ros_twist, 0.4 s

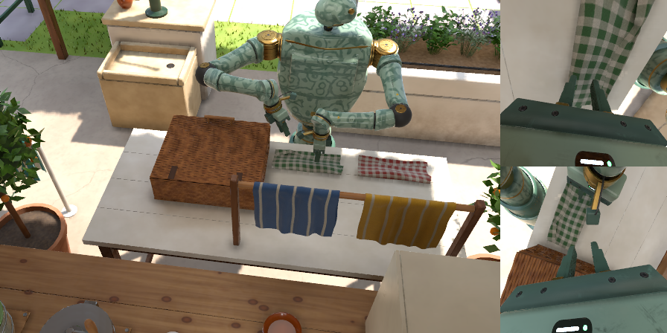R 404 -131 222, 1 37 -93, 78 58 24, 28. L 378 14 70, 0 0 -100, -100 -1 0, 28. Base. Camera 1771 -70 1474, -67 -10 -73, -14 99 0

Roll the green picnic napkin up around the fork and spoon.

right_twist: {linear: {x: 0.046, y: -0.023, z: 0.013}, angular: {x: 0.15, y: -0.07, z: 0.21}}
right_gripper: {position: 0.028}
left_twist: {linear: {x: 0.021, y: -0.020, z: -0.012}, angular: {x: 0.00, y: 0.00, z: 0.00}}
left_gripper: {position: 0.028}
cmd_vel: {linear: {x: 0.000, y: 0.000}, angular: {z: 0.000}}
